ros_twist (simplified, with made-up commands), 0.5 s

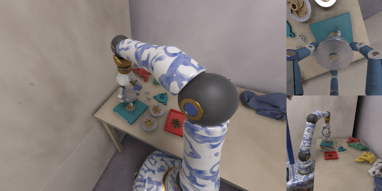R 395 300 143, 1 0 -100, -24 97 0, 79, tips 0 -49 146, 41 24 146, -39 23 146. Base. Camera 19 163 553, 67 10 -73, 15 -99 0

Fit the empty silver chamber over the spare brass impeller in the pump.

twist: {linear: {x: 0.001, y: 0.000, z: -0.015}, angular: {x: 0.00, y: 0.00, z: 0.00}}
gripper: {position: 0.064}
thumb: {thumb_x: 0.000, thumb_y: 0.000, thumb_z: 0.000}
index: {index_x: 0.000, index_y: 0.000, index_z: 0.000}
middle: {middle_x: 0.000, middle_y: 0.003, middle_z: 0.000}
cmd_vel: {linear: {x: 0.000, y: 0.000}, angular: {z: 0.000}}
